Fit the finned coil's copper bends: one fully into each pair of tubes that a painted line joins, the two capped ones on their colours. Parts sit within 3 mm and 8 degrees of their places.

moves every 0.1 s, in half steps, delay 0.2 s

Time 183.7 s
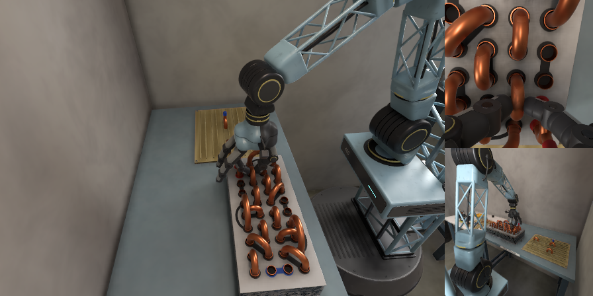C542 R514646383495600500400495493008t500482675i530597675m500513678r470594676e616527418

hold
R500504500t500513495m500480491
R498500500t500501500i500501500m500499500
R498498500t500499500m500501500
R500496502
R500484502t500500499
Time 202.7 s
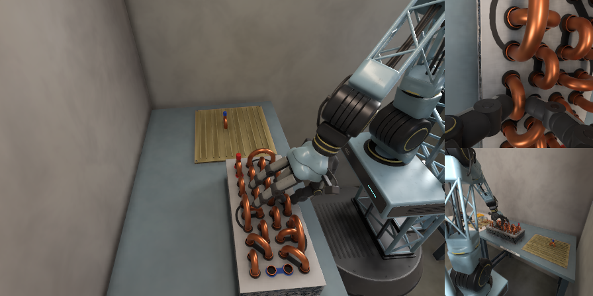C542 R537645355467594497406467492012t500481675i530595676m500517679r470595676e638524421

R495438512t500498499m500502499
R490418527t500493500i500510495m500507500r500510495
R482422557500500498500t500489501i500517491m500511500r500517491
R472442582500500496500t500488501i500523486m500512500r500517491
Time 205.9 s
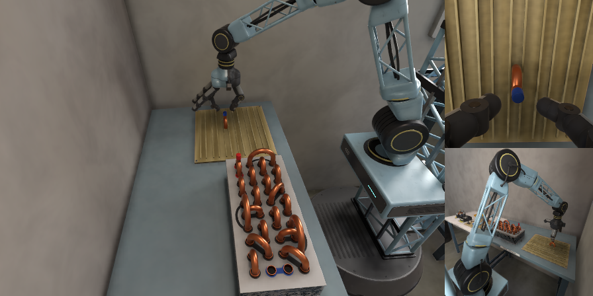C542 R494653481493600500400493493039t500468676i530625657m500530678r470625657e594535436

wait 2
R502520500t500503500m500498500
R502540500t500505500m500496500
R500554500
R500550498t500505500m500496500
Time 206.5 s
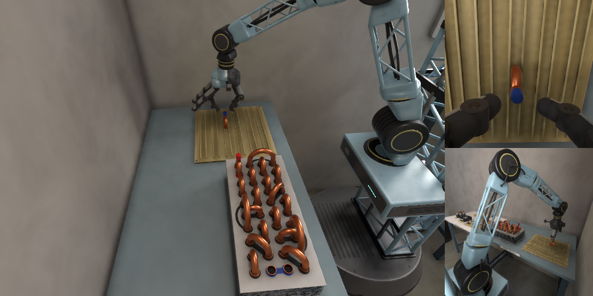C542 R494654481493600500400493493039t500468676i530625657m500530678r470625657e593535436

R500538498t500505500m500496500
R500524500t500505500
R502512502t500505500m500496500
Rt500505500m500496500
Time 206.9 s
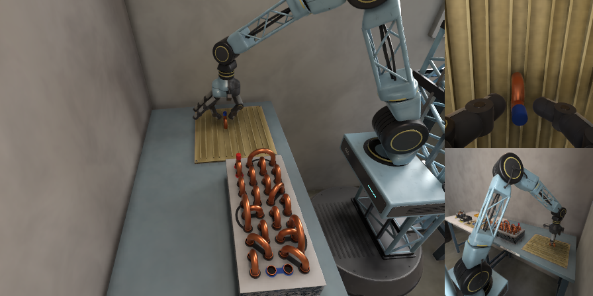C542 R494664481493600500400493493027t500475676i530625657m500525678r470625657e589537437

Rt500505500
Rt500505500m500496500
Rt500505500m500496500
Rt500505500
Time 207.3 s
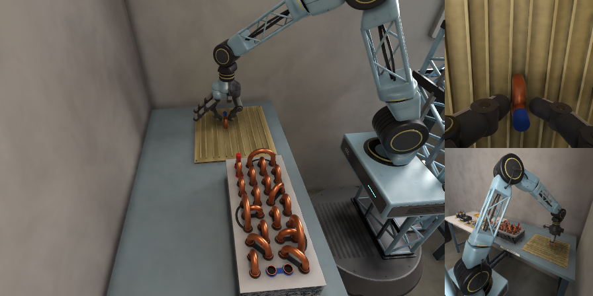C542 R495666481493600500400493493019t500479676i530625657m500521678r470625657e589537437

Rt500505500m500496500
Rt500502499i500499501m500496499
Rt500506497i500494505m500488495r500497503
Rt500511495i500493506m500481492r500492506
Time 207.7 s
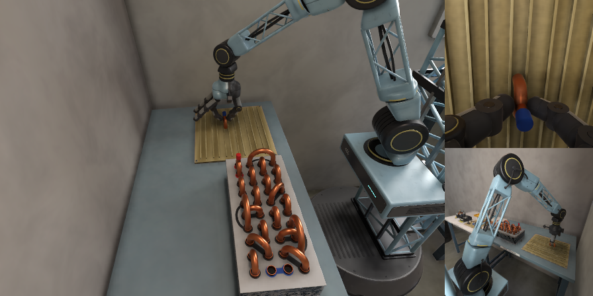C542 R495666481493600500400493493012t500483676i530625657m500519678r470625657e589537437

R500498500t500512495i500492506m500481492r500491508
R500484500t500513494i500492506m500481492r500492506
R500466498t500513495i500492506r500492506
R500434494500498500500i500492505r500492506
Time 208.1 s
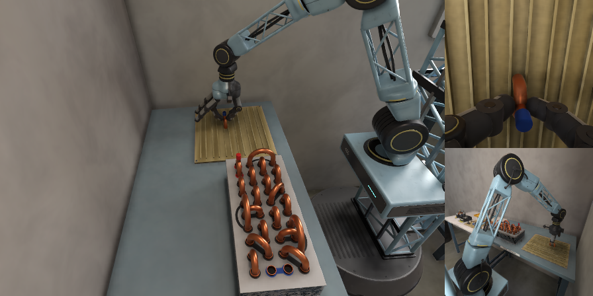C542 R495666481493600500400493493010t500484676i530618662m500517677r470618663e589537437

R501408488t500512495i500492505r500492505
R504390476500494500500i500492505r500492505
R507392458498490500500i500492505r500495503
R510404437498484500500i500492505r500494503
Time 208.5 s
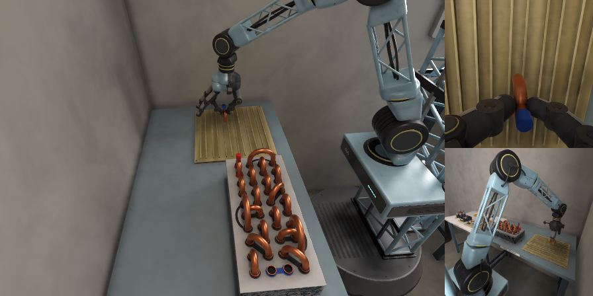C542 R495651479493600500401493492009t500484675i530608669m500517677r470608670e597533435

R513420421500482500500i500491504
R516438405500478500500
R519456393500474500500i500495502r500496502
R519474389498468500500r500495502
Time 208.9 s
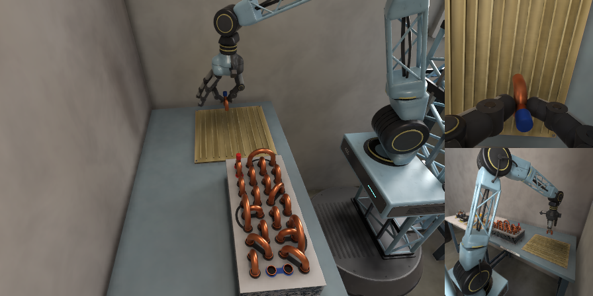C542 R497632466492600499402492481009t500484675i530598675m500517677r470601674e609529431

R520484385498466500500
R520490385498466500500
R520490383498466500500
R520492383498464500500
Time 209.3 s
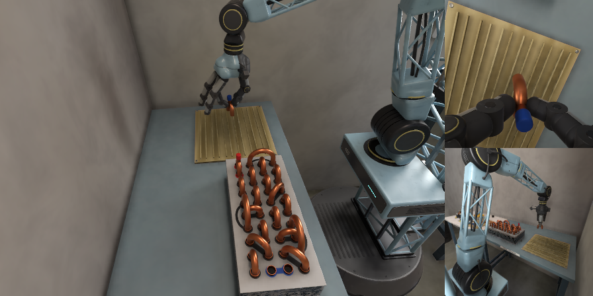C542 R501627446492600497408492463009t500484675i530595676m500517677r470596676e616527429

R520492385498464500500
R520492383498466500500
R518492385498466500500
R520490383498466500500
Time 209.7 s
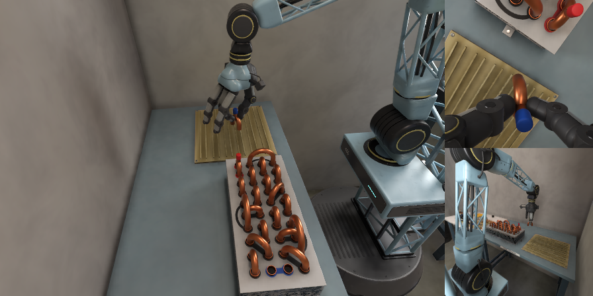C542 R505625422493600495420491441009t500484675i530595676m500517677r470595676e622526426

R520490385498464500500
R520490385498464500500
R520492383498466500500
R520492383496466500500
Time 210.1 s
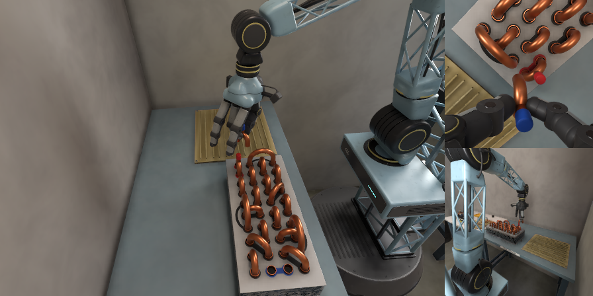C542 R510623395495600493439491421009t500484675i530595676m500517677r470595676e623525422

R520492385496466500500
R518492385498464500500
R520492383498464500500
R520490383498466500500
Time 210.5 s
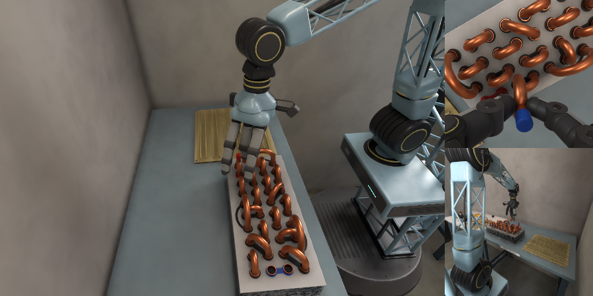C542 R514622374496600491457490410009t500484675i530595676m500517677r470595676e622526420

R520490385496468500500
R518492383496468500500
R518494385498470500500
R520502385498474500500
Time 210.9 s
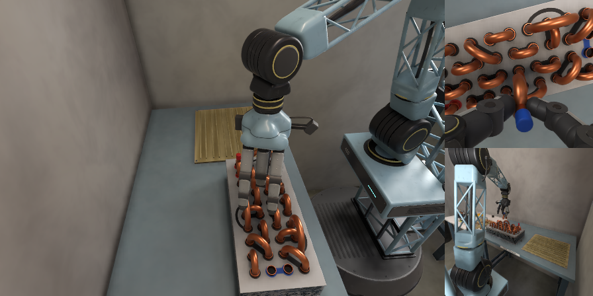C542 R518620350499599490480490403009t500484675i530595676m500517677r470595676e616527415

R520514387498480500500e467516456
R517540397498484500500
R516562411498488502500
R510578443498492502500
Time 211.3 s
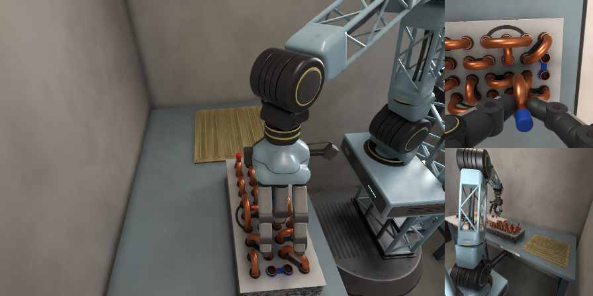C542 R522621327501599489499489401009t500484675i530595676m500517677r470595676e609530407

R506578470498496500500
R503564490498498500500
R500542498
R500516502
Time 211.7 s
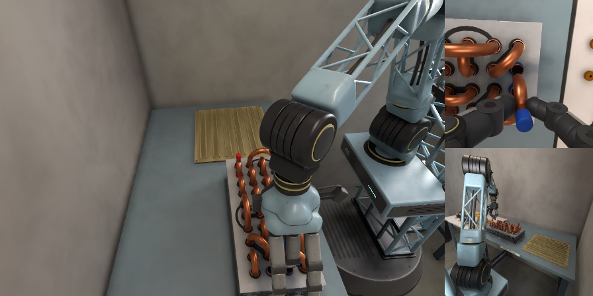C542 R524635313502599489505489401009t500484675i530595676m500517677r470595676e602534399

R500504502
hold
hold
Rt500515493i500501500m500477490
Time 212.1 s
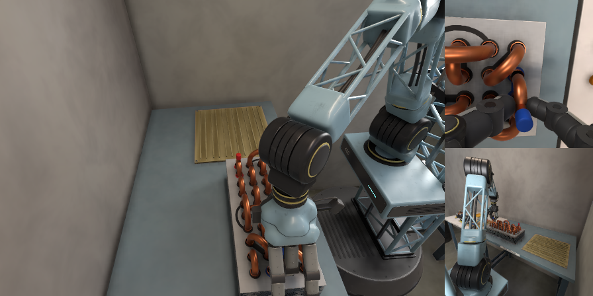C542 R524640313502599488506488401009t500484675i530595676m500517677r470595676e601535399

R500504500t500523489i500502499m500466482r500501500
R500508500502500502500t500524488i500501500m500464481
R500512500i500499500m500463480r500499500
R500512500t500524488
R500512502
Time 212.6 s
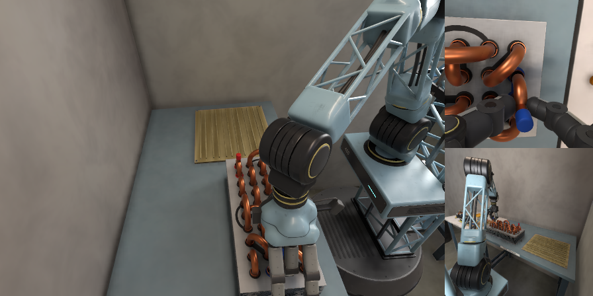C542 R524641313501599489506488401008t500485675i530596676m500517677r470596676e601535398

R500510502
R502510500
R500512500
R500516500
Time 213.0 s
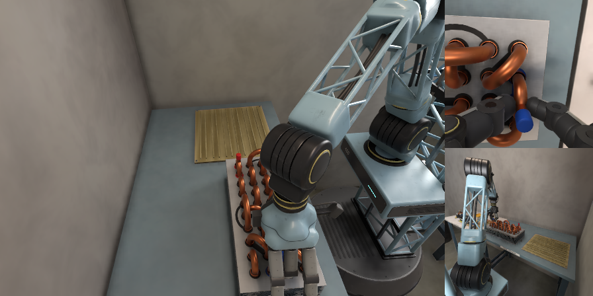C542 R524643313501599489506489401008t500485675i530595676m500517677r470595676e600535398

R500516502
R500516502
hold
hold
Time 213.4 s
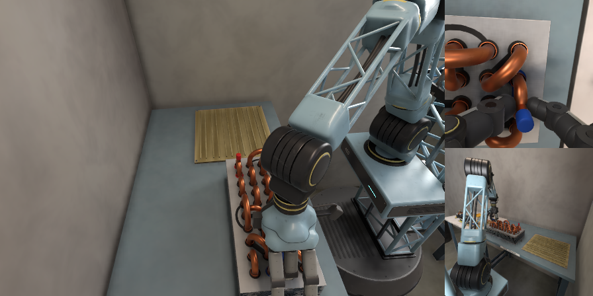C542 R524645313501599489506489401008t500485675i530595676m500517677r470595676e600535398

hold
R500504500t500512495m500480492
R500500500t500500501m500499500
Rt500499500m500501500
R500498500
R500486500t500499499
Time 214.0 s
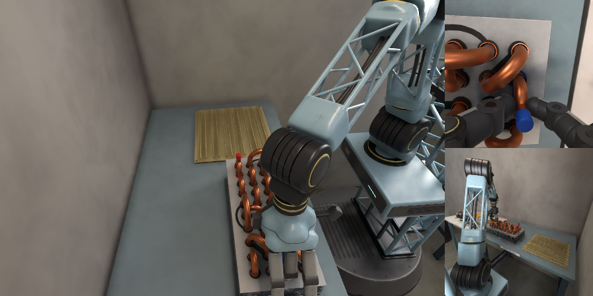C542 R525645313501599489506489401011t500484676i530595676m500518678r470595676e600535398

R500468502t500499499i500502499m500500499r500502499
R500438506t500494500i500504498m500504500r500504498
R499416518502500500500t500489500i500516491m500509500r500516491
R495408542504500500500t500486500i500520489m500513500r500520489
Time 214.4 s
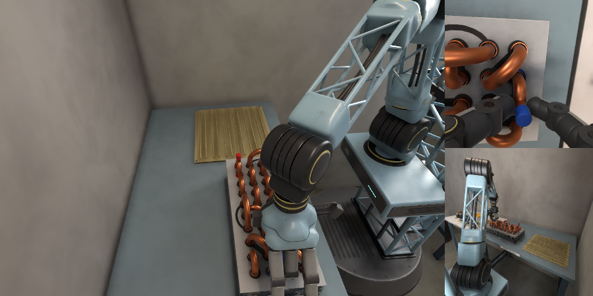C542 R524642313501599489506489401012t500483675i530595676m500519677r470595676e601535398

R491418568508500501500t500485500i500517489m500514500r500517490
R488432587508500501500t500486501i500513491m500513501r500512492
R487444597510500499500t500487501i500511492m500511501r500510492
R489454604510500499500t500487500i500507495m500511500r500509493
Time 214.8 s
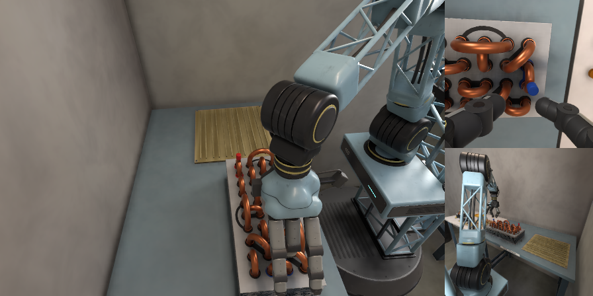C542 R524625321500600491506491401037t500471675i530613666m500531677r470613666e607532403

R487462603510500499500t500488500i500505496m500510500
R489474598508500501500
R489486581506500500500m500502500
R493504550
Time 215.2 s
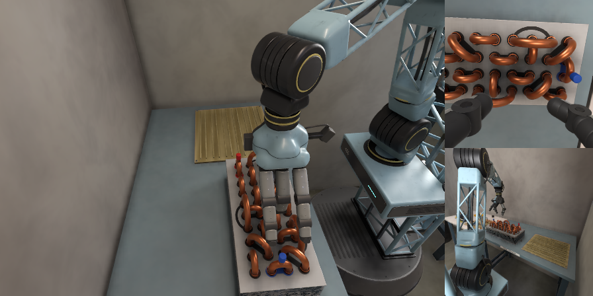C542 R521615341500600497506497400064t500457676i530623659m500544678r470624657e613528411

R497516522
R500516504
hold
hold
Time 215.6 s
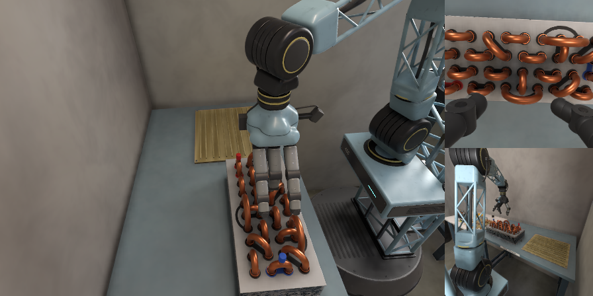C542 R519616353500600499506499400071t500452676i530624657m500547678r470625657e616527414

hold
hold
hold
hold
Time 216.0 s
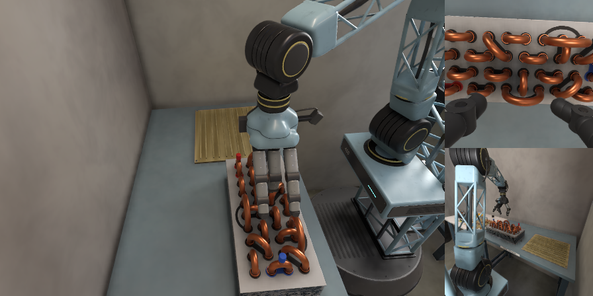C542 R520616353500600500506500400071t500452676i530624657m500546678r470625657e616527414

hold
hold
hold
hold
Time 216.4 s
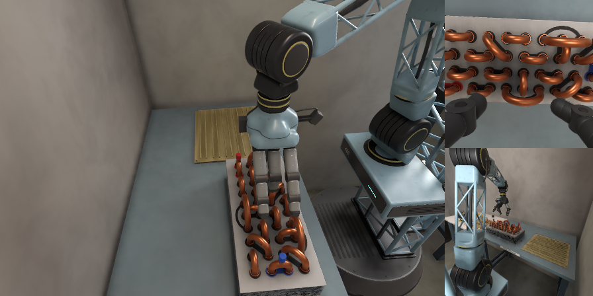C542 R520616353500600500506500400071t500452676i530624657m500546678r470625657e616527414

done
